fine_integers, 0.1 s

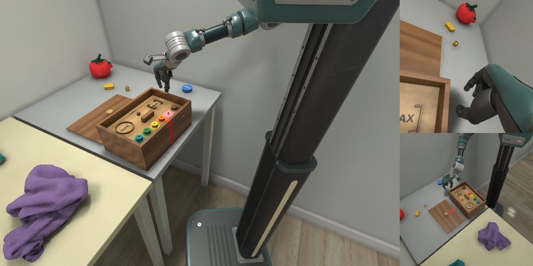R 270 -405 100, -1 0 -100, 54 -84 -1, 19, tips 15 23 124, 15 71 126, 6 43 74, -10 40 66, -21 39 59. Base. Camera 190 375 550, -8 -74 -67, -100 8 3
26962,-40520,9967,-30112,-8783,86,1862,1461,2328,12417,1472,7070,12570,609,4308,7410,-1006,4009,6607,-2148,3893,5948,0,0,0

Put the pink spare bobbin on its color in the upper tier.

27001,-40439,5472,-30145,-8771,55,1867,1473,2307,12420,1428,7066,12560,598,4351,7378,-1009,4010,6602,-2079,3905,5891,3,3,1
